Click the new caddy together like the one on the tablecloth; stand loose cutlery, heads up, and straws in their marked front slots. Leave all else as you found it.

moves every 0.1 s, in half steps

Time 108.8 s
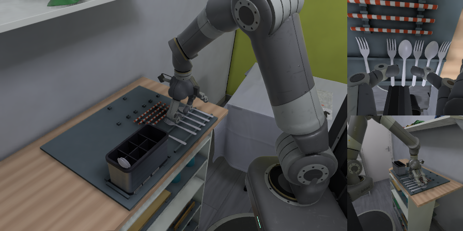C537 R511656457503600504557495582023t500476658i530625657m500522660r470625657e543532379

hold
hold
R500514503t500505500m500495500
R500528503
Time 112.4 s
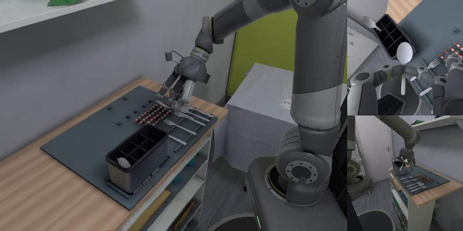C537 R500626425454575452469538587000t500485658i530598676m500509660r470598675e569525383

R468470411493478530500
R467470412493478530500
R465470411492478532500
R465472414492478532500
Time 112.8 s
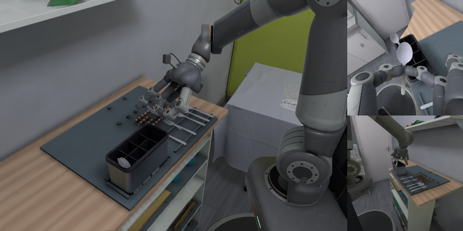C537 R492619405447560440447532578000t500485658i530598676m500509660r470598675e575523379

R462476414494478532500
R457480420497478534500
R456484424499480538500
R452492429504482542500
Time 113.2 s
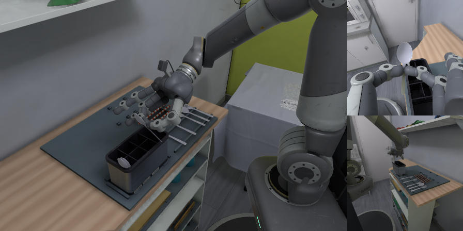C537 R483614387443544430428514568000t500485658i530598676m500509660r470598675e575523377

R450496435507482545500
R449504442508482543500
R453512450506486539500
R467528467504490529500
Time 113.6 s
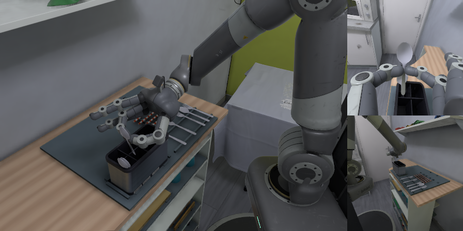C537 R472615375441530425420486558000t500485658i530598676m500509660r470598675e567525379

R480544486502494517500
R489556501
R496560507
R501554508
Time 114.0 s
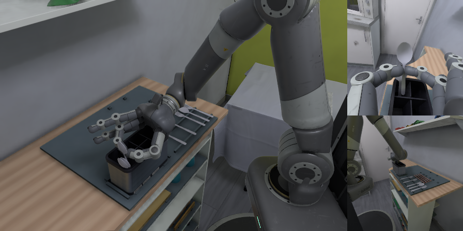C537 R470627375441527424419482556000t500485658i530598676m500509660r470598675e553529383

R499544507
R499530504
R499518504
R500508503
